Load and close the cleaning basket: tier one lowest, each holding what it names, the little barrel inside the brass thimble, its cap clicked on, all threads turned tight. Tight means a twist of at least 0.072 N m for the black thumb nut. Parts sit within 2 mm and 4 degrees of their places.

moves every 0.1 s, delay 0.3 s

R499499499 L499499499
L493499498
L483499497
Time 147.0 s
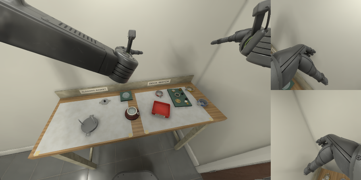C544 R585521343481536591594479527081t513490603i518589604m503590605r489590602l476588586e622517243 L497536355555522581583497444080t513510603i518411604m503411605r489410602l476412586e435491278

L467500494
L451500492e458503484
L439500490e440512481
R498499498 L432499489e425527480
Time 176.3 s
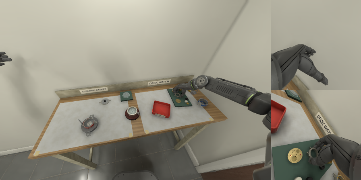C544 R581621367500600500436500577033t513517604i518563605m503563606r490557602l477559592e616557281 L373536337555522581583497444080t513510603i518411604m503410605r489410602l476412586e374564224

Rt500508499
hold
R500494499
R500486499
R498471498502500499500
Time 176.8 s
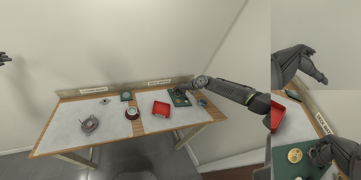C544 R581621367500600500436500577033t513517604i518561605m504562606r490556602l477557592e616557281 L373536337555522581583497444080t513510603i518411604m503410605r489410602l476412586e374564224

R495456496505499499500
R486447492510498498500
R474446487514498498500
R460453481517498498500
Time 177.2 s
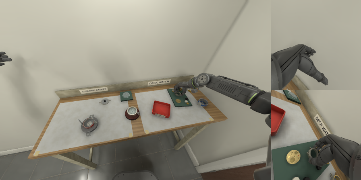C544 R581615367501600501436500577033t513517604i518561605m504562606r490556602l477557592e617556281 L373536337555522581583497444080t513510603i518411604m503410605r489410602l476412586e374564224

R449464477519498499500e509489484
R441476474521498501500
R437485473521497503500
R436492472521496505500
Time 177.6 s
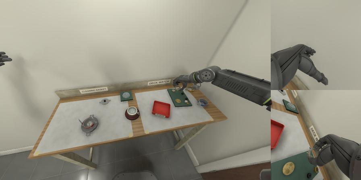C544 R572598363503599517434489575033t513517604i518561605m504562606r490556602l477557592e621551275 L373536337555522581583497444080t513510603i518411604m503410605r489410602l476412586e374564224

R436497472519495506500
R436499472517495508500
R436500472514495509500t502508499
R436499473509495510500
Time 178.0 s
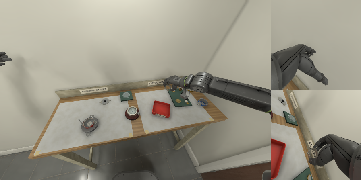C544 R551593356500592540433471568033t513517604i518561605m504562606r490556602l477557592e622551272 L373536337555522581583497444080t513510603i518411604m503410605r489410602l476412586e374564224

R436499474504495510500e477519530
R437499475500495509500e472516534
R437500475498495508500e469517535
R437500475497494508500e463518535
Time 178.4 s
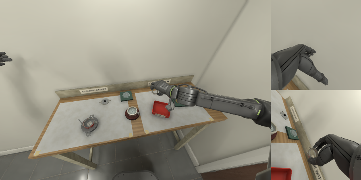C544 R529593347489584553433455559033t514517605i518561605m504562606r490556602l477557592e619558278 L373536337555522581583497444080t513510603i518411604m503410605r489410602l476412586e374564224

R437500475497494508500e459519534
R437500475496494507500e455516534
R437499475494495505500t499508499
R436499475490495503500
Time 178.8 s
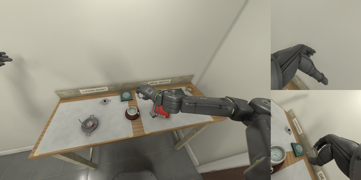C544 R507593339478584550434450556033t514517605i518561605m504562606r490556602l477557592e609564289 L373536337555522581583497445080t513510603i518411604m503410605r489410602l476412586e374564224

R436498475487495499500
R435498476484496496500e432490532
R435498476483496493500
R435499476483497490500
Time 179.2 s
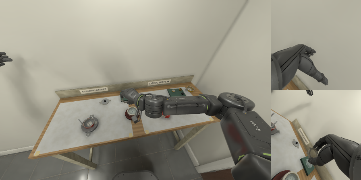C544 R486594331471586541433451556033t513516605i518561605m504562606r490556602l477557592e593569301 L373536337555522581583497445080t513510603i518411604m503410605r489410602l476412586e374564224

R435500476483497488500
R436502476484497487500e421479508
R439505477486497487500e423474501
R446508480489498488500e433475496
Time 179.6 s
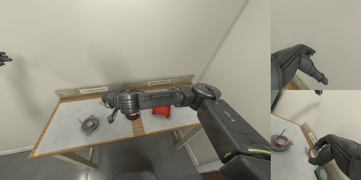C544 R464594322478595522427468561033t513516605i518561605m504562606r490556602l477557592e569566310 L373536337555522581583497445080t513510603i518411604m503410605r489410602l476412586e374564224

R455511483492499490500e442485492 Le500497499
R465517487494499492500e455497490
R475523490495499494500
R484531494496499496500
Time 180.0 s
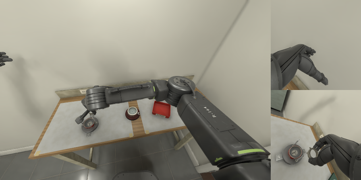C544 R444596315493600506422490562033t513516605i518561605m504562606r490556602l477557592e544558312 L373536337555522581583497445080t513510603i518411604m503410605r489410602l476412586e375564224

R492535497e488523493
R498535498e493526494
R501529499
R502520498501500500500
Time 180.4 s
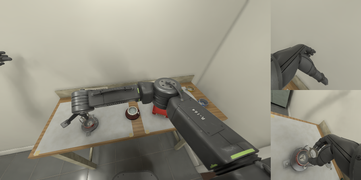C544 R436604312500600500421500562033t513516605i518561605m504562606r490556602l477557592e530558309 L373535337555522581583497445080t513510603i518411604m503410605r489410602l476412586e374563224

R501510499
hold
Rt501508499i500496500m499497499
hold
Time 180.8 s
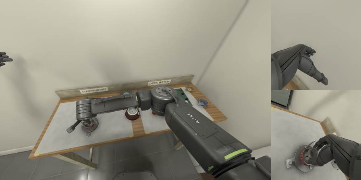C544 R435614311500600500421500562033t513516605i518561605m504562606r490556602l477557592e529566307 L373536337555522581583497444080t513510603i518411604m503410605r489410602l476412586e374564223

hold
hold
hold
hold
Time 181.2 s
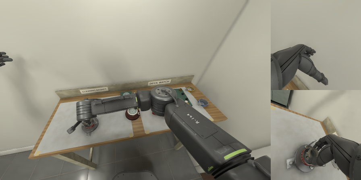C544 R435615311501600500421500562033t513517605i518562606m503562605r490556602l477557592e529566307 L373536337555522581583497444080t513510603i518411604m503410605r489410602l476412586e374564223

R501501499
R502503499
R502506498
R502506499500500501500e500510498
R501504499e500510498
R501502499
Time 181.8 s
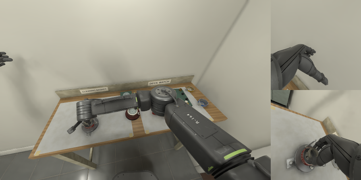C544 R435615311501600500421500562032t513517605i518562606m503562605r490556602l477557592e529567307 L373536337555522581583497444080t513510603i518411604m503410605r489410602l476412586e374564223

hold
hold
hold
Rt500504499i500498499m500498499
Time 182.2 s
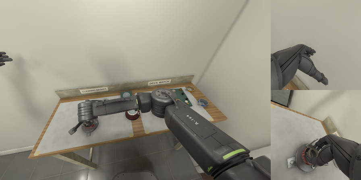C544 R435617311500600500421500562032t513517605i518562606m503562605r490556602l477557592e530569307 L373536337555522581583497444080t513510603i518411604m503410605r489410602l476412586e374564223

Rt499500500i500499500m500499500
Rt500499500i500501500m500501500r500501500l500501500
Rt500499500i500502500m500502500r500502500l500502500
Rt500498500i500503500m500503500r500503500l500503500
Rt500497500i500504500m500504500r500505500l500505500
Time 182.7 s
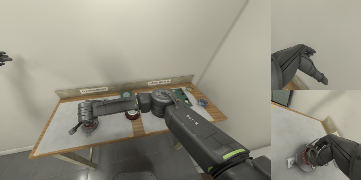C544 R435617311500600500421500562034t513515605i518562606m503562605r490556602l477557592e530569307 L373536337555522581583497444080t513510603i518411604m503410605r489410602l476412586e374564223

Rt500495500i500505500m500504500r500511500l500509500
Rt500497500m501503500
Ri499502500l500506500
Ri499500500l500504500
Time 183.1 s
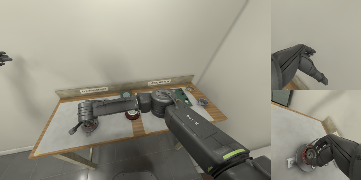C544 R435617311500600500421500562040t513513605i518566606m503566605r490560602l477561592e530569307 L373536337555522581583497444080t513510603i518411604m503410605r489410602l476412586e374564223

hold
Rl500501500
R501498499
R501497499
R501492499
R501483499
R501472499
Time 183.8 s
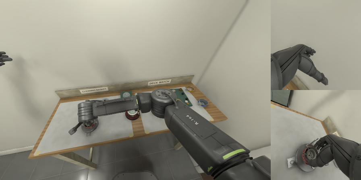C544 R435617311500600500421500562044t513511605i517568606m503568605r490568602l477570592e530569307 L373536337555522581583497444080t513510603i518411604m503410605r489410602l476412586e374564223

R501462499e499476504
R502462507e499468505
R503470520e502470505
R504482529
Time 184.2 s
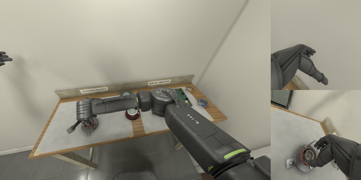C544 R435612311500600500421500562044t513511605i517568606m503568605r490568602l477570592e530567307 L373536337555522581583497444080t513510603i518411604m503410605r489410602l476412586e374564223

R504491529
R503496521
R502498511
hold
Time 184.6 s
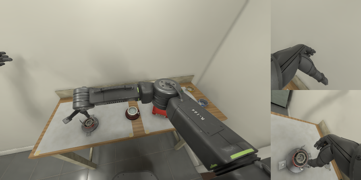C544 R436602317500600500421500562044t513511605i517568606m503568605r490568602l477570592e531558309 L373536337555522581583497444080t513510603i518411604m503410605r489410602l476412586e374564224

hold
hold
hold
hold
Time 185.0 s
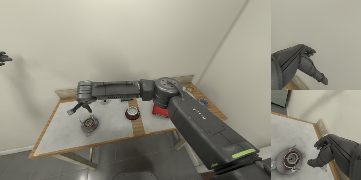C544 R436601322500600500421500562044t513511605i517568606m503568605r490568602l477570592e531558309 L373536337555522581583497444080t513510603i518411604m503410605r489410602l476412586e374564223

hold
Rt504502500i500503500
Rt525515498i501516498m500509501r500503500l500501500
Rt542535488i503535490m500527501r499517500l497507498
Rt542552473i504541484m500550488r497536493l494518493
Rt518559462i504536479m500547484r496542486l491526487
Rt495547467i502519485m500530485r497535481l493524485
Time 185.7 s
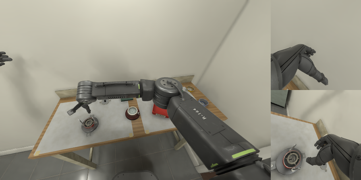C544 R436601322500600500421500562045t526517605i518577605m503572606r490570602l477570592e531558309 L373536337555522581583497444080t513510603i518411604m503410605r489410602l476412586e374564223

Rt487528480i501509491m500511492
Rt495509492i499500500m500501498
Rt497496504i495481515m500481511r500495504l499500499
Rt494482511i492454524m500443512r501462517l501481511
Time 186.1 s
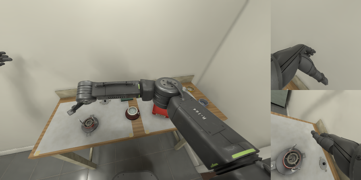C544 R436601322500600500421500562028t556580567i522617585m503623592r486616588l468597578e531558309 L373536337555522581583497444080t513510603i518411604m503410605r489410602l476412586e374564223

Rt483471511i493432519m501419485r504426503l508448508
Rt474463502i498440507m502434462r506425471l513436484
Rt475468495m502467460r505451455l511452465
Rt483480493i501485497
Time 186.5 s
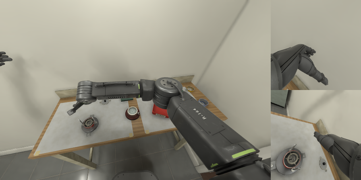C544 R436601322500600500421500562001t547575572i515590603m503587606r486598597l468590582e531558309 L373536337555522581583497444080t513510603i518411604m503410605r489410602l476412586e374564223

Rt491489496i500495499m500499493l503498484
Rt496498497i500499500l501500495
R501501494500499500500t498498499i500498499r500500499
R501503486
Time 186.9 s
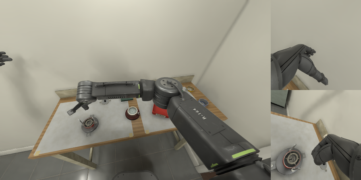C544 R436601322500600500421500562000t521540570i515543605m505537564r492534557l481532553e531558309 L373536337555522581583497444080t513510603i518411604m503410605r489410602l476412586e374564223

R501506478500498500500
R500508473500497500500i500499500
R500511475500497500500i500498500
R500514481500497500500i500499500
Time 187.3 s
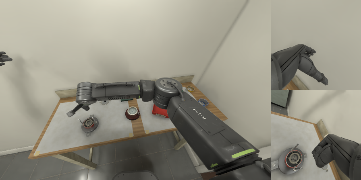C544 R436602320500600500421500561000t518538568i515540604m505537563r492534556l481532550e531558309 L373536337555522581583497444080t513510603i518411604m503410605r489410602l476412586e374564223

R501517489500498500500
R501518495500498500500i500501500
R501519498500498500500
R501519499500498500500e500516497
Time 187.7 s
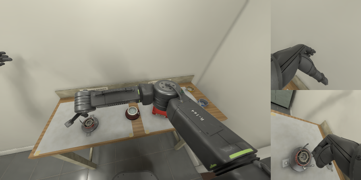C544 R436606312500600500419500559000t518537568i515539604m505537563r492534556l481532550e531560309 L373536337555522581583497444080t513510603i518411604m503410605r489410602l476412586e374564223

R501520499e501520496
R501520499i500501500e499520495
R501519499e499518495
R501517499i500501500e499517495
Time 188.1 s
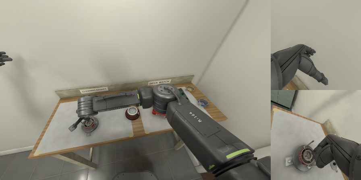C544 R436613312500600500418500557000t518537568i515538604m505537563r492534556l481532550e531564308 L373536337555522581583497444080t513510603i518411604m503410605r489410602l476412586e374564223

R502513499i500501500e500515496
R502507498e500514496
R503502497i500501500e501511497
R503499496
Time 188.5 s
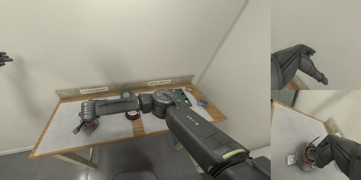C544 R436619312500600500417500556000t518537568i515538604m505537563r492534556l481532550e531571307 L373536337555522581583497444080t513510603i518411604m503410605r489410602l476412586e374564223

R504500496
R504499496i500501500
hold
R503499496
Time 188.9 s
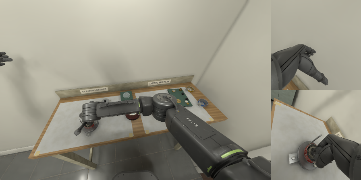C544 R436620311500600500417500556000t518537568i515537604m505537563r492534556l481532550e532575306 L373536337555522581583497444080t513510603i518411604m503410605r489410602l476412586e374564223

R503499496
R504500496
hold
hold
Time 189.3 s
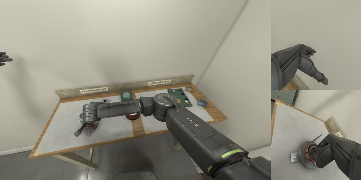C544 R437620310500600500417500556000t518537568i515537604m505537563r492534556l481532550e532575306 L373536337555522581583497444080t513510603i518411604m503410605r489410602l476412586e374564223

R501499498
hold
hold
R500498500
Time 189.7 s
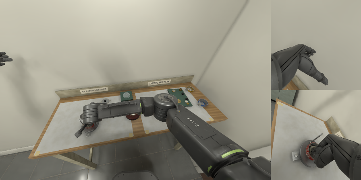C544 R438621310500600500418500557000t518537568i515537604m505537563r492534555l481532550e533575306 L373536337555522581583497444080t513510603i518411604m503410605r489410602l476412586e374564223

R500493501
R500484501e498488503
R500470500e498477506
R501454499e497461509
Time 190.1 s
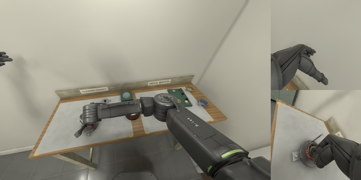C544 R438620310500600500417500556000t518537568i515537604m505537563r492534555l481532550e533575306 L373536337555522581583497444080t513510603i518411604m503410605r489410602l476412586e374564223

R500450508e496458508
R498459524e496465505
R496474533e496478502
R496487532
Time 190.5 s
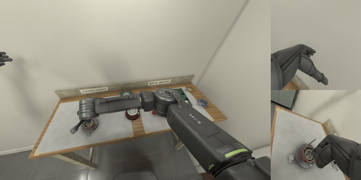C544 R437610310500600500417500556000t518537568i515537604m505537563r492534555l481532550e533569308 L373536337555522581583497444080t513510603i518411604m503410605r489410602l476412586e374564223

R497495522
R499498511
hold
hold
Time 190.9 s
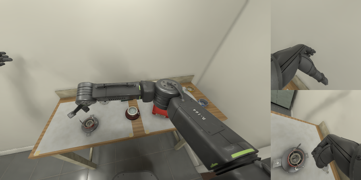C544 R436601320500600500417500556000t518537568i515537604m505537563r492534555l481532550e532559309 L373536337555522581583497445080t513510603i518411604m503410605r489410602l476412586e374563223

hold
hold
hold
hold
R502501490
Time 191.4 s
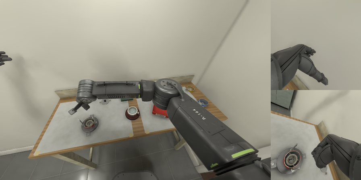C544 R436601322500600500417500556000t518537568i515537604m505537563r492534555l481532550e531559309 L373535337555522581583497444080t513510603i518411604m503410605r489410602l476412586e374563223

R503504481
R504507473
R505510471
R504513477
R503515484
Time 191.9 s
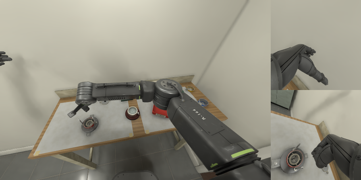C544 R436602318500600500418500557000t518537568i515537604m505537563r492534555l481532550e532559309 L373535337555522581583497444080t513510603i518411604m503410605r489410602l476412586e374563223

R502517491
R501518496
R501520498
R501520499
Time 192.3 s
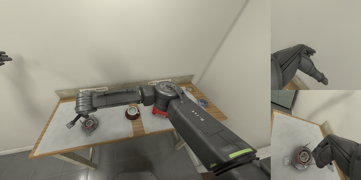C544 R437606311500600500418500557000t518537568i515537604m505537563r492534555l481532550e532562309 L373535337555522581583497444080t513510603i518411604m503410605r489410602l476412586e374564224

R501520499
R501520499e499522494
R501518499
R502516499
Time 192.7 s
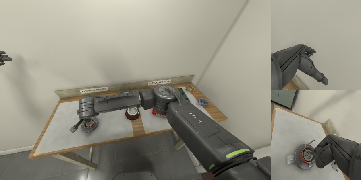C544 R437613311500600500418500557000t518537568i515537604m505537563r492534555l481532550e532566308 L373535337555522581583497444080t513510603i518411604m503410605r489410602l476412586e374563224

R501510500
R499505501
R498501501
R498499502
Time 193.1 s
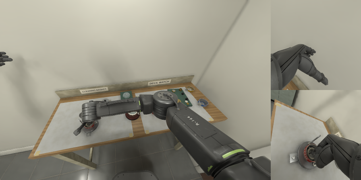C544 R437620311500600500417500556000t518537568i515537604m505537563r492534555l481532550e532572307 L373536337555522581583497444080t513510603i518411604m503410605r489410602l476412586e374564223

R498499502
R498499502
R498499501
R498499501
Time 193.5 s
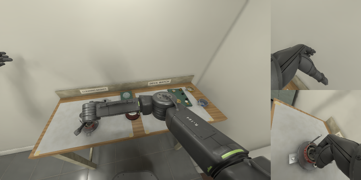C544 R436621312500600500417500556000t518537568i515537604m505537563r492534555l481532550e532573306 L373536337555522581583497444080t513510603i518411604m503410605r489410602l476412586e374564223

hold
hold
hold
hold
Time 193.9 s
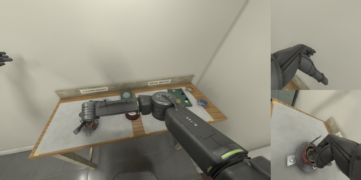C544 R435621312500600500417500556000t518537568i515537604m505537563r492534555l481532550e531573306 L373536337555522581583497444080t513510603i518411604m503410605r489410602l476412586e374564223

R502498499
R502497498
R502489498
R502480498
R502464499e499476506
R502453500e498467507
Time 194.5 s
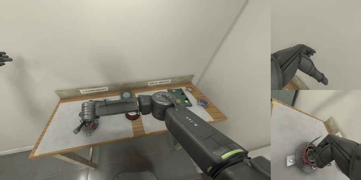C544 R435620312500600500417500556000t518537568i515537604m505537563r492534555l481532550e531573306 L373536337555522581583497444080t513510603i518411604m503410605r489410602l476412586e374564223

R501453512
R502464522e499474504
R502479527e500481503
R502490523e499491501
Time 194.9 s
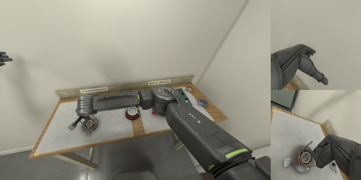C544 R436608313500600500418500557000t518537568i515537604m505537563r492534555l481532550e531567308 L373536337555522581583497444080t513510603i518411604m503410605r489410602l476412586e374564223

R502497514e498497500
R501498506
hold
hold
